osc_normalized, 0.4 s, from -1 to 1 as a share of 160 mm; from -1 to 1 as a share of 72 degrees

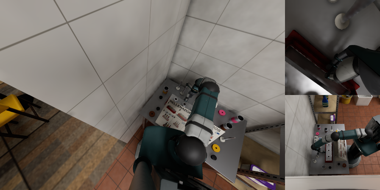R 524 -128 55, -83 34 -45, 39 -22 -89, 6, tips 15 36 125, 24 57 125, 7 57 126. Base. Camera 5 189 931, 49 12 -86, 24 -97 0

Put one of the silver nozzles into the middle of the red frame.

[0.064, -0.031, 0.017, -0.003, -0.023, 0.001, 0.89, 0.000, 0.000, 0.000, 0.000, 0.000, 0.000, 0.000, 0.000, 0.000, 0.000, 0.000, 0.000]
